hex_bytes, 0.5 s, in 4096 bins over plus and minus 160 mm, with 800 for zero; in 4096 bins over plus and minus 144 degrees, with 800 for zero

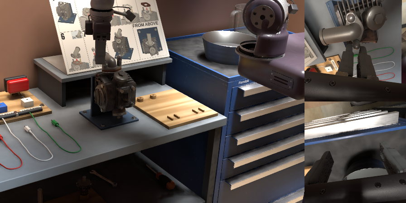R 439 481 1700, 0 100 0, -80 0 -60, 94. L -127 497 1447, -1 100 1, 16 1 -99, 13. Base. Camera 703, 2 40 92, 100 -6 0

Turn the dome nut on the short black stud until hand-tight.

80A7F97FE8008008000008048097F88057FD7FFB2A800800800
